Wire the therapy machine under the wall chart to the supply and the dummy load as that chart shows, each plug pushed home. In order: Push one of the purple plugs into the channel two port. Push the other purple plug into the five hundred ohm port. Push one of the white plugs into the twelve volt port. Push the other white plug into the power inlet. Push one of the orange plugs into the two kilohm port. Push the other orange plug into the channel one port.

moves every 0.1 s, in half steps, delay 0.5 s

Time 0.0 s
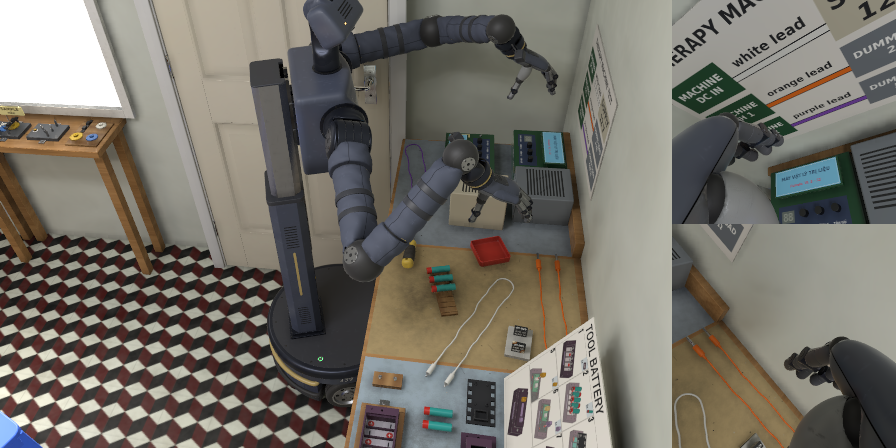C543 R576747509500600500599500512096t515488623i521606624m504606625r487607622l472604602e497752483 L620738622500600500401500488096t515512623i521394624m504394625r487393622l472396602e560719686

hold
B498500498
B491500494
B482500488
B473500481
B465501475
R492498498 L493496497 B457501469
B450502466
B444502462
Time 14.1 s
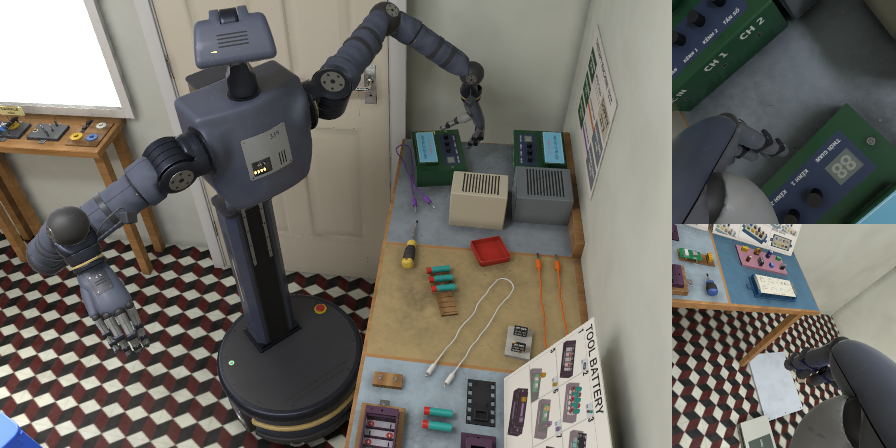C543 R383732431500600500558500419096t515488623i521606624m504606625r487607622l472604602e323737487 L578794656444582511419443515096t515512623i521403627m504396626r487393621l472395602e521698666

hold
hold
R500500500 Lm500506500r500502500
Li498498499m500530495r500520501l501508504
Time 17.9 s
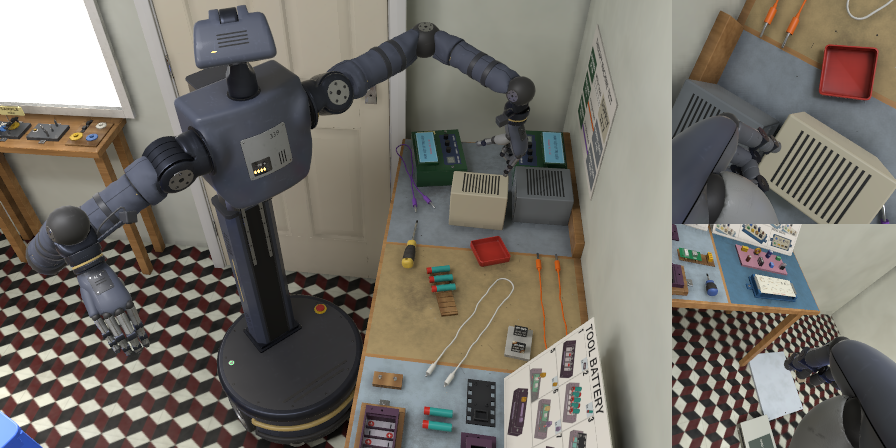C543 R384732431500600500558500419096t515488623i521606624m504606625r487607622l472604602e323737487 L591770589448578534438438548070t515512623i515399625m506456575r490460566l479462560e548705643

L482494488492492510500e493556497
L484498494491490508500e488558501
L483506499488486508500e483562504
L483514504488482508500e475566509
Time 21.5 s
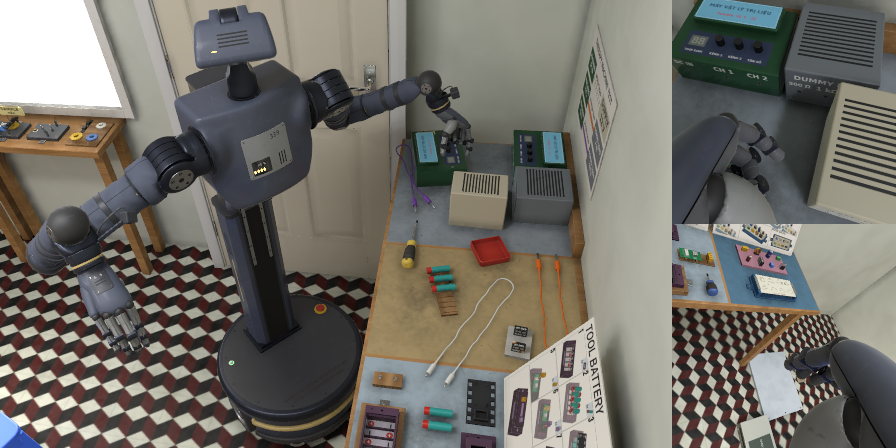C543 R383732431500600500558500419096t515488623i521606624m504606625r487607622l472604602e323736487 L569784619490584446413467464050t515499624i515411624m506457575r490460566l479462560e483769656

L470520484492488496500t502489499i501505500
L470520484492488496500t500499499i500502499
L468520485495486496500t500496498i502509496m500500497r500500498l500499498
L468524485492486496500t500501500i500502500m500500499r499500500l500499500e441496472
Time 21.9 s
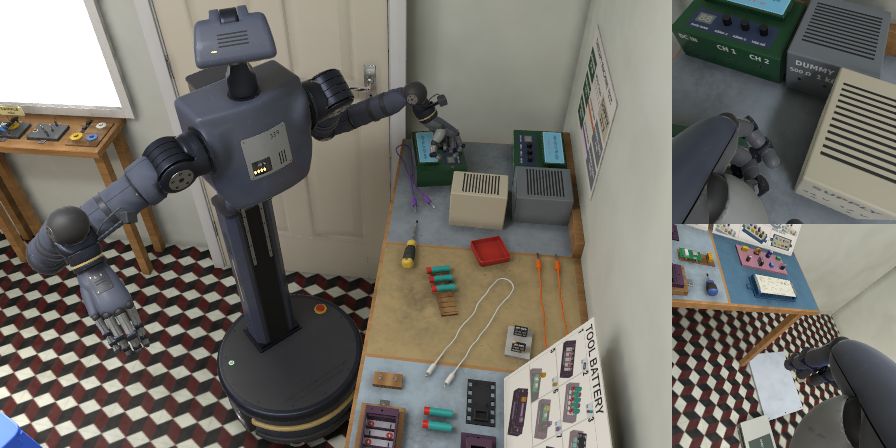C543 R384732431500600500558500419096t515488623i521606624m504606625r487607622l472604602e323736487 L563788615499581441416468457028t516484608i516426608m506457575r490460566l479462560e471774650

L473526484492486496500t501498501m500500501r500500501e440484485
L477528487494488494500t500496500i500503500m500500501r500500501l501500500e447482489
L483530489495490496500t501488496i502511495m500500497r500500497l500500497e458482491
L492534491496494498500t500499500i500498501m500500501r500500501l500501500e476482504
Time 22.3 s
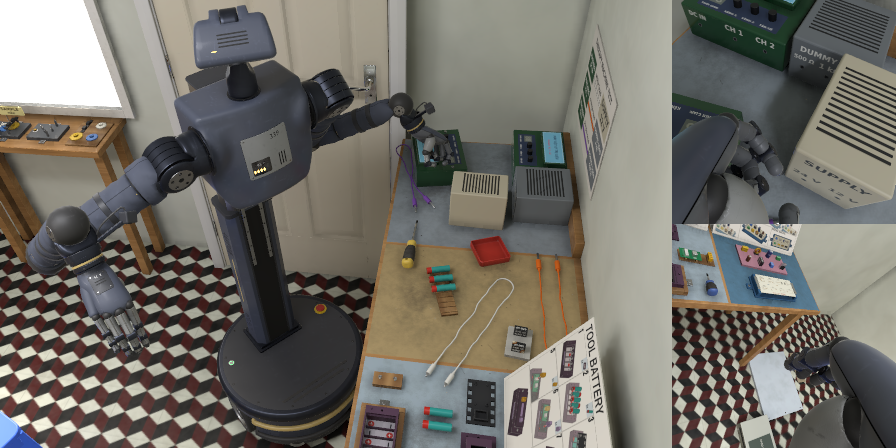C543 R383732431500600500558500419096t515488623i521606624m504606625r487607622l472604602e323736487 L556793611508577437419469451015t517475606i517433607m506457574r490460566l479461560e459777642

L498536494t500504501m500500502r500500501l500500501e489482517
L504534495e500486522
L508532497e508486523
L511532498e512488526
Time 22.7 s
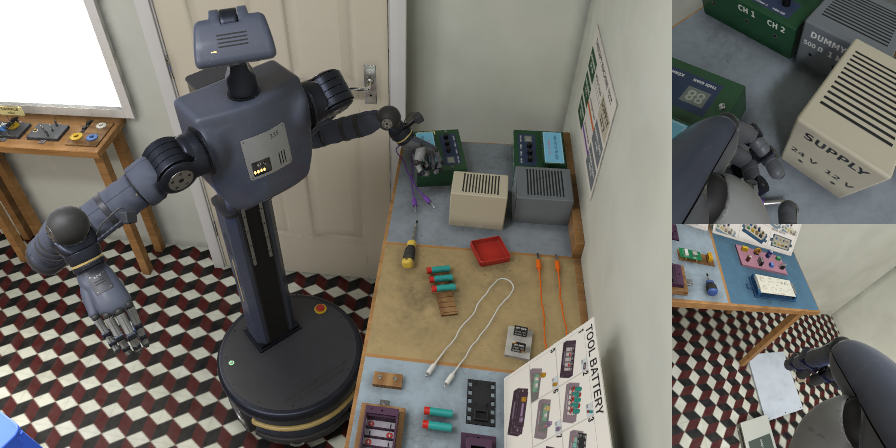C543 R383732431500600500558500419096t515488623i521606624m504606625r487607622l472604602e323736487 L551798608518574435423469444008t517470606i518438606m506457574r490460566l479461559e446775637

L511534498e515488526
L511534498e517490525
L511532498e519492521
L511532498e515500509
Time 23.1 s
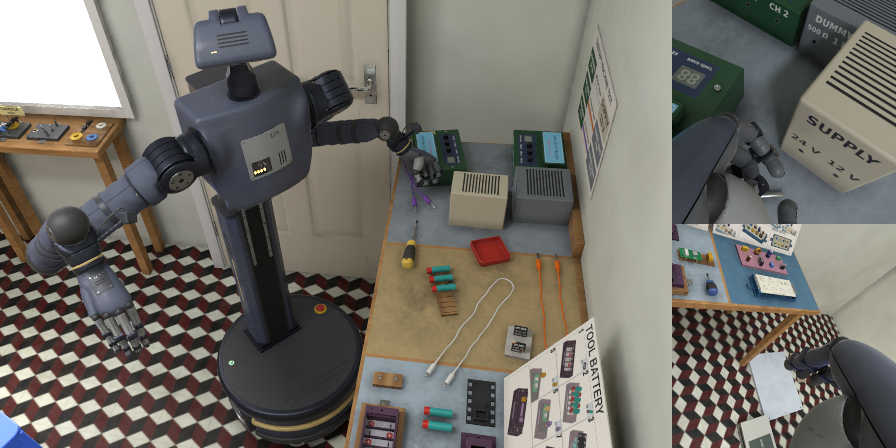C543 R383732431500600500558500419096t515488623i521606624m504606625r487607622l472604602e323737487 L551806607519573434424469443011t517471606i518435608m506457575r490460566l479461559e443772640

L511532498
L511532498
L509530499
L506524506
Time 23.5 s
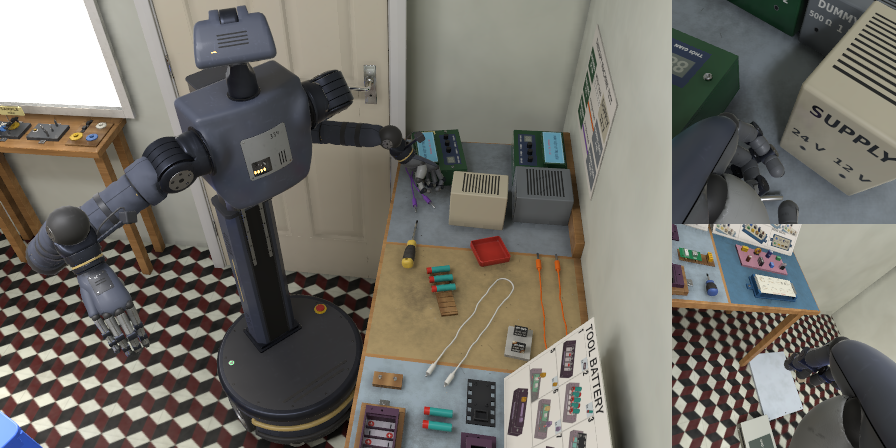C543 R383732431500600500558500419096t515488623i521606624m504606625r487607622l472604602e323737487 L553813606519573434424469444011t518472606i518434608m506457575r490460566l479461560e446769645

L503514512
L499506517
L497500521
L496498519
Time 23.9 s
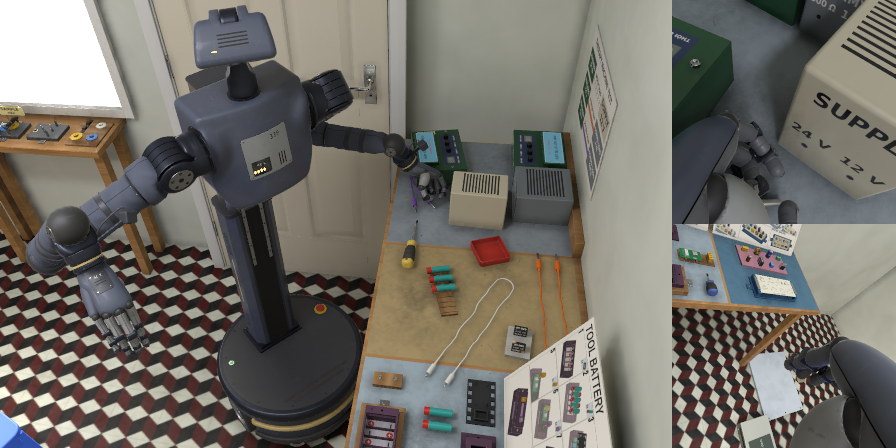C543 R383732431500600500558500419096t515488623i521606624m504606625r487607622l472604602e323736487 L556820606519573434424469444011t518472606i518434608m506457575r490460566l479461560e449771646

L493500519
L492502520
L489502527
L488500532
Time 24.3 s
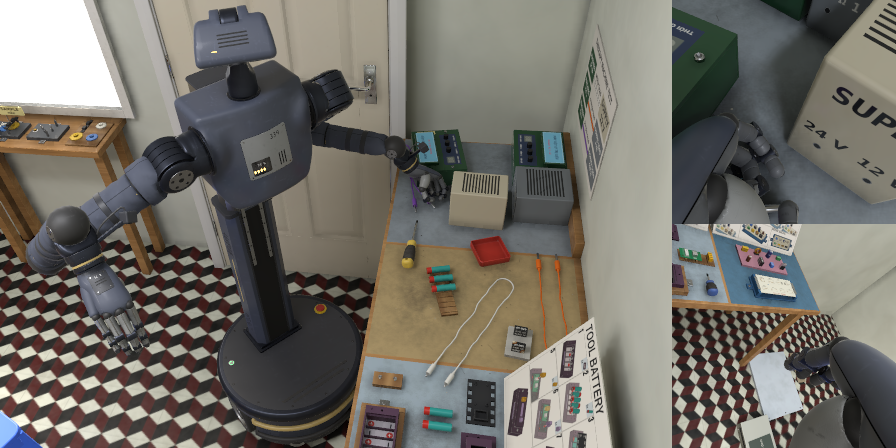C543 R383732431500600500558500419096t515488623i521606624m504606625r487607622l472604602e323736487 L556823608519573434424469443011t518472606i518434608m506457575r490460566l479461560e450771646

R500496507 L488500537
L490498528
L493494512
R499498503 L493490497503504501500
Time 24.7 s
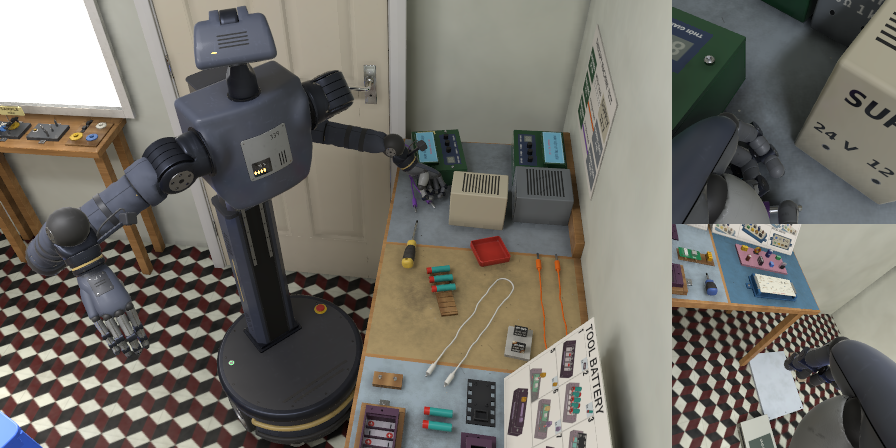C543 R383732430500600500558500419096t515488623i521606624m504606625r487607622l472604602e323736487 L555823610519573434423469444011t518472606i518434608m506457575r490460566l479461560e449768648

R498500501 L490486492511510498500
L483486497520520494500
L478486503528526491500
L476484507532530491500e486474514
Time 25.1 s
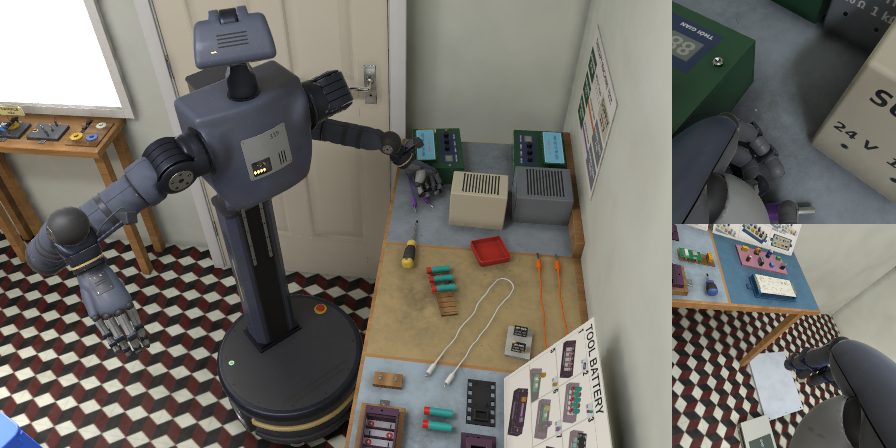C543 R384732431500600500558500419096t515488623i521606624m504606625r487607622l472604602e323736487 L553823614520573435424469443011t518472606i518434608m506457575r490460566l479461560e447766649

L477486508532530491500
L482488505524524493500
L488492503516516495500
L494496502509508496500
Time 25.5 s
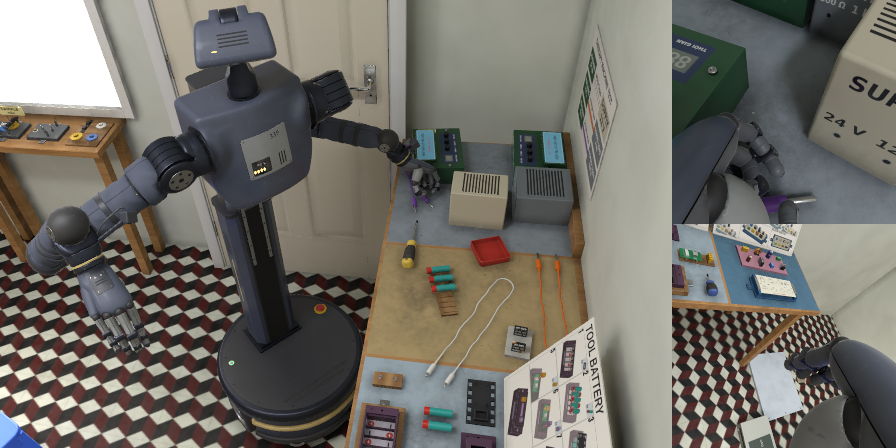C543 R384732431500600500558500419096t515488623i521606624m504606625r487607622l472604602e323737487 L550820614515580442417478448011t518472606i518434608m506457575r490460566l479461560e446764650

hold
hold
L497502499499508498500
L494506499499520498500
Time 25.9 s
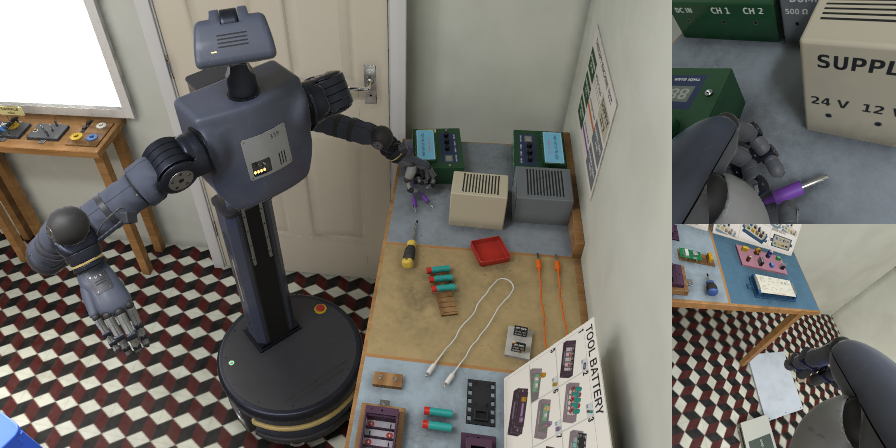C543 R383732431500600500558500419096t515488623i521606624m504606625r487607622l472604602e323737487 L545817615510590457408493462011t518472606i518434608m506457575r490460566l479461560e443758653

L491508497499532498500e530450550
L488510496499540498500e527460537
L485512495501546497500e517482518
L485512495499548496500e514494510
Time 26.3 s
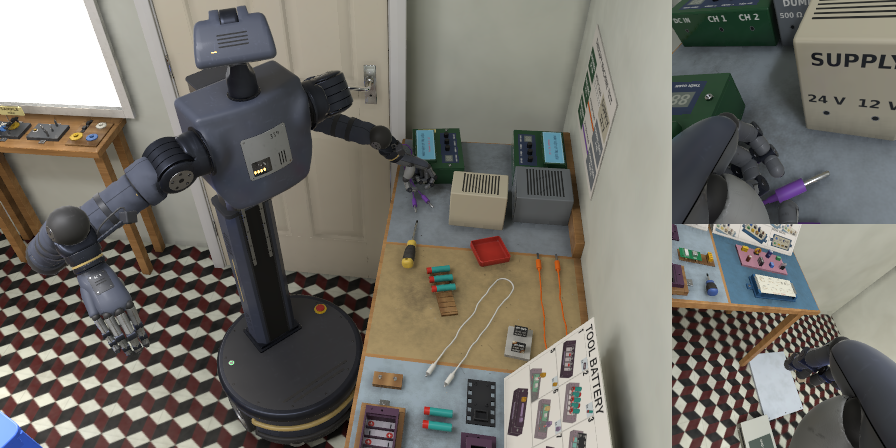C543 R383732431500600500558500419096t515488623i521606624m504606625r487607622l472604602e323737487 L545817615511591459407495465011t518472606i518434608m506457575r490460566l479461560e442757654

L489510495499546496500e519498511
L492510496499540496500e522498512
L492516496501526497500
L493520497500512500500
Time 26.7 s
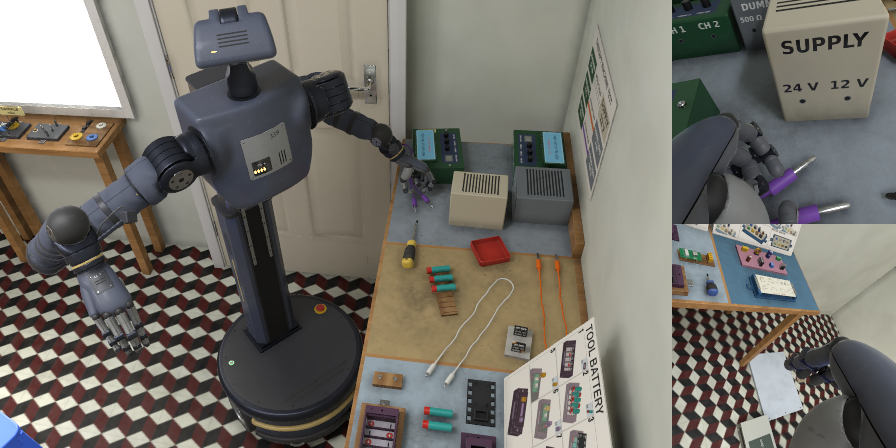C543 R384732431500600500558500419096t515488623i521606624m504606625r487607622l472604602e323736487 L542819615501591457401496490011t518472606i518434608m506457575r490460566l479461560e447749661

L496524498
L497528499
L498528501
L500524500
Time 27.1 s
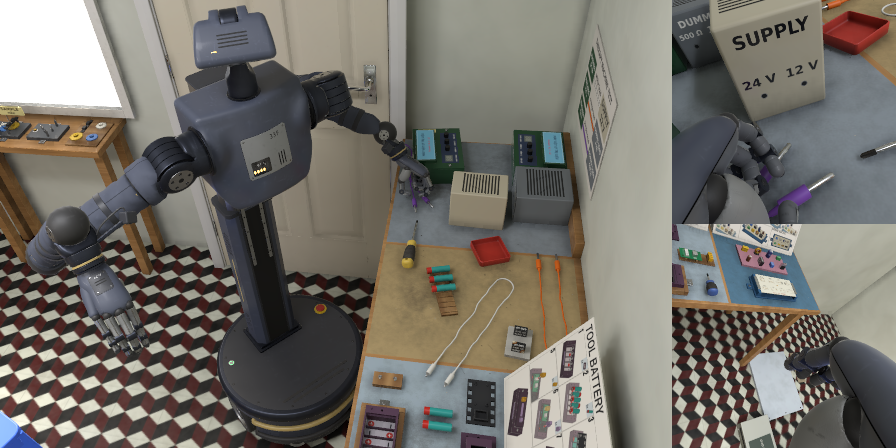C543 R383732431500600500558500419096t515488623i521606624m504606625r487607622l472604602e323737487 L539822614491591459402500521011t518472606i518434608m506457575r490460566l479461560e451749664

L498522501
Li499499500m500499500
hold
hold
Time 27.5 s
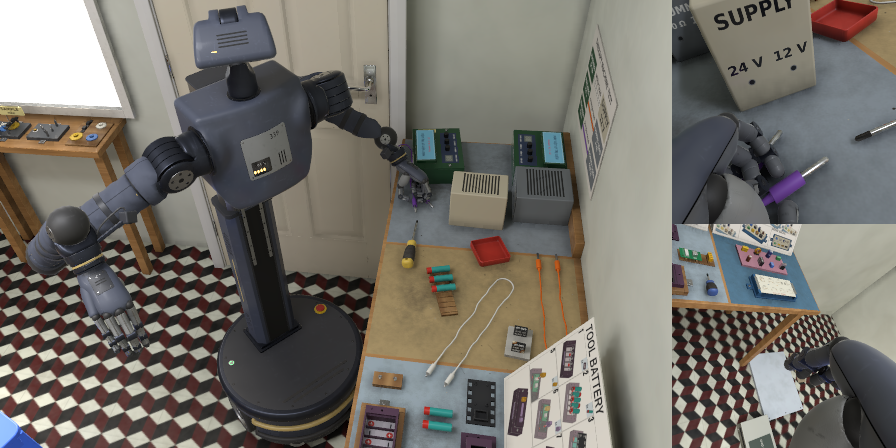C543 R383732431500600500558500419096t515488623i521606624m504606625r487607622l472604602e323737487 L539827613489591459403500524011t518472606i518435608m506457574r490460566l479461560e453750664

L498518501i499500500m500499501
L501512502t500495500i500504500
L506506501
L506506501i501505500
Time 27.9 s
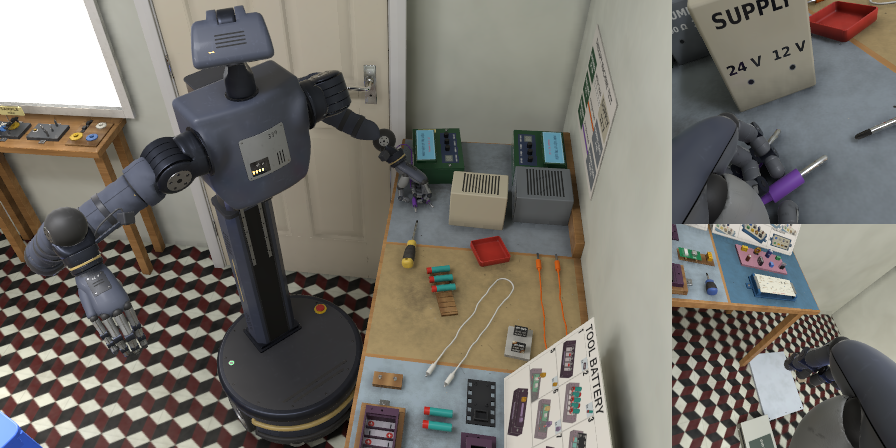C543 R383732431500600500558500419096t515488623i521606624m504606625r487607622l472604602e323737487 L539828613492591460403502524011t518472606i518435608m506457574r490460566l479461560e452751663

L503504501499502506500t500498500i501505500
L498492501t500498500i501505500
L500478500t500502500i500501500
L502466499t500499498i500502498m500500499r500500499l500500499
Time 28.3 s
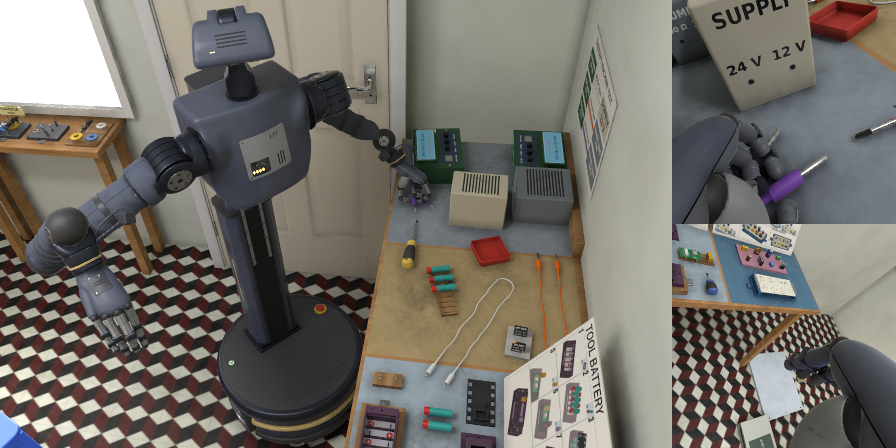C543 R383732431500600500558500419096t515488623i521606624m504606625r487607622l472604602e323737487 L539828613492591460403502524007t517469606i518437608m506457574r490460566l479461560e452751663

L502464499t500498498i500503497m500500497r500500497l500500497e491490501
L500478500t500496499i500504499m500500497l501500497
Li500503499m500500497r500500497
Lt500497502i500503502m500500503r500500503l500500503
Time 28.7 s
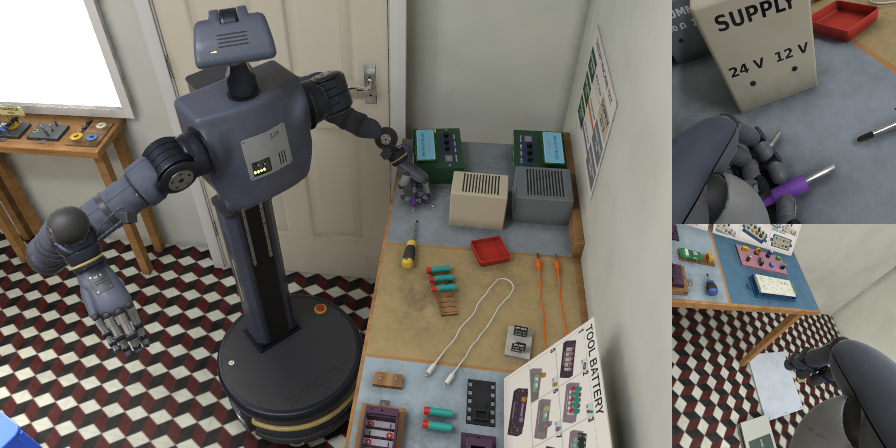C543 R383732431500600500558500419096t515488623i521606624m504606625r487607622l472604602e323737487 L539826614490591459403500525003t517467607i519442608m506456574r490460566l479461560e453750664

L500500500t500497502i500503502
Lt500497501i500503501m500500503
L501496502t500506500i499491500 B500500500
L504486502500496500500t500510501i498487499
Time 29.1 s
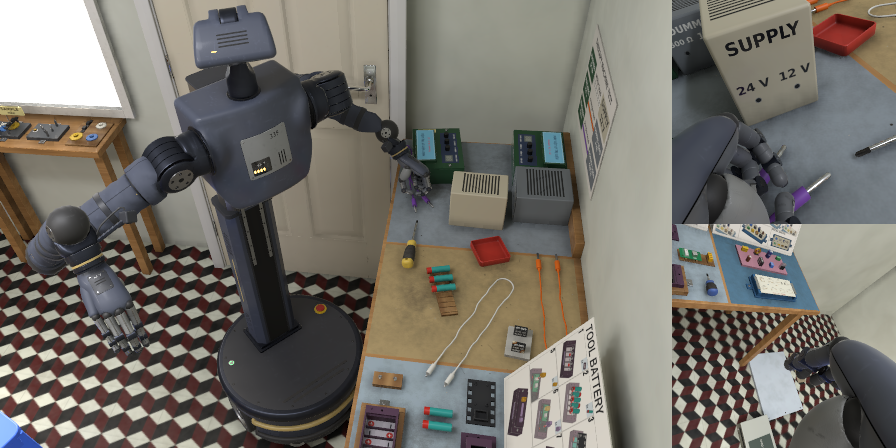C543 R383732431500600500558500419096t515488623i521606624m504606625r487607622l472604602e323736487 L539821613489591459403500525000t517465605i519445606m506456571r490460563l479461557e452748664

L507478503501488502500e485504491
L506484501501474504500t500504500i499495500e469522475
L506494501501462504500e457540457
L504498502502456506500
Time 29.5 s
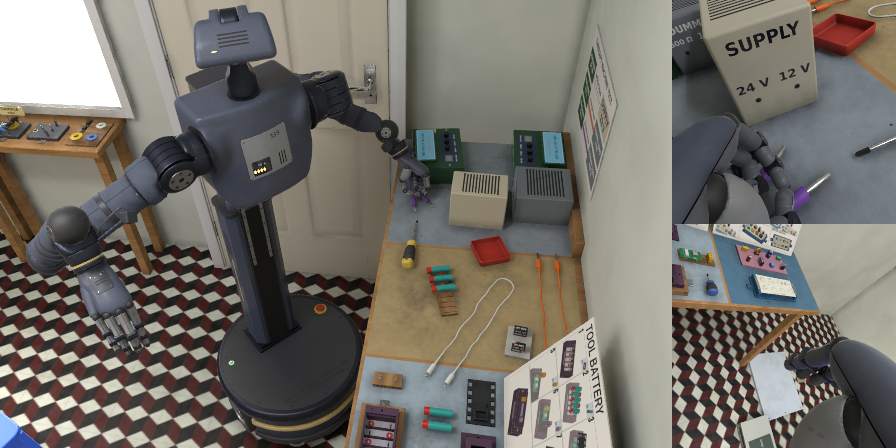C543 R384732431500600500558500419096t515488623i521606624m504606625r487607622l472604602e323736487 L539821614489591459403499525000t518462607i519448608m506457574r490460566l479461560e452748664

L505498504502454506500e461546442
L507500503500452507500e472538451
L508500502500452507500e484534458
L509498503503452508500e491536461
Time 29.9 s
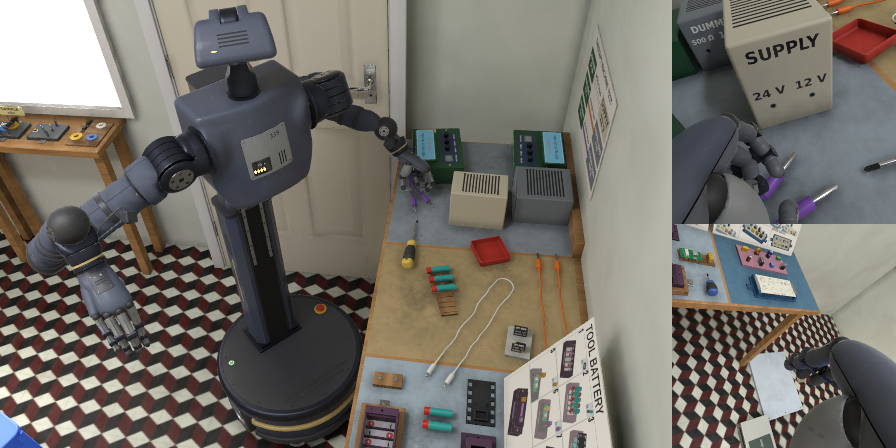C543 R384732431500600500558500419096t515488623i521606624m504606625r487607622l472604602e323737487 L541817614493591458401497511010t517471607i517435608m506457574r490460566l479461560e448750662

L509498503503452508500e497534463
L508500502502452506500e505534468
L508500502502454506500e513530477
L507498503502458506500e519524490
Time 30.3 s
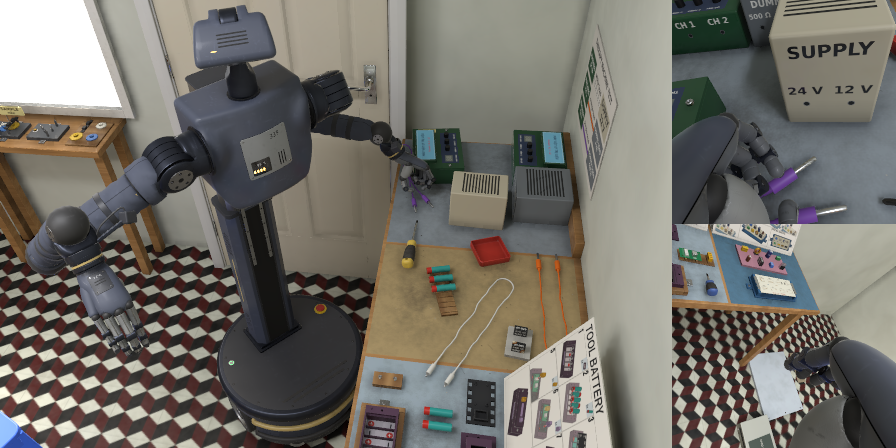C543 R383732431500600500558500419096t515488623i521606624m504606625r487607622l472604602e323736487 L542817615503591458403492476010t517471607i517435608m506457574r490460566l479461560e440759650

L507498503501464504500e523516499
L506500501501474504500e521512503
L504500499499486503500
L503500501501494502500e507504500
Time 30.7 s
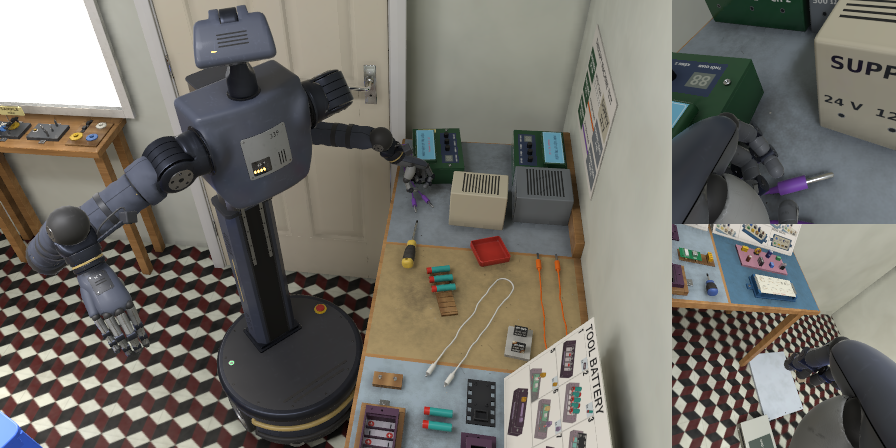C543 R383732431500600500558500419096t515488623i521606624m504606625r487607622l472604602e323736487 L544817615513592462419488443010t517471607i517435608m506457574r490460566l479461560e439767642

Le504500502
hold
hold
L507518503498500501500e513496516
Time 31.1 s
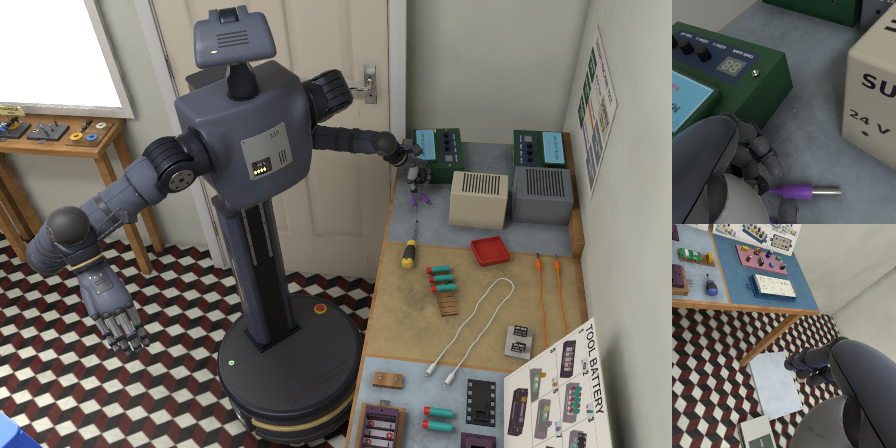C543 R384732431500600500558500419096t515488623i521606624m504606625r487607622l472604602e323736487 L546816616519592466435486425010t517471607i517435608m506457574r490460566l479461560e444771641

L513534506497498502500e524494525
L511536505e519500514
L507532503e508504502
L503530501
